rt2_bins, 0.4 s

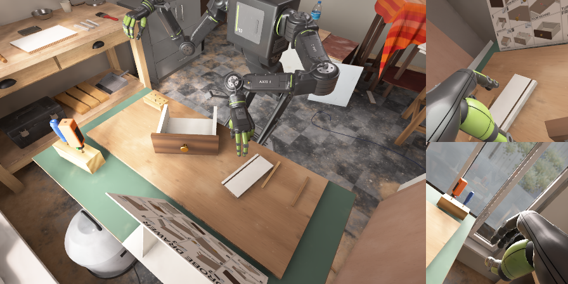R 498 -357 1100, 48 13 -87, 84 22 50, 22, tips 15 28 124, 21 65 125, 4 66 125, -13 65 122, -28 68 110. L 516 361 947, 12 17 -98, -47 -86 -21, 95, tips 15 9 124, 23 -98 127, 6 -103 125, -10 -40 66, -21 -39 60. Base. Camera 970 724 1594, -45 -49 -74, -75 66 1

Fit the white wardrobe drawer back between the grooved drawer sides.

0 128 128 128 128 128 128 196 128 128 128 128 128 128 128 128 128 128 128 128 128 128 128 128 159 119 102 121 176 2 128 128 128 128 128 128 128 128 128 128 128 128 128 128 128 128 128 128
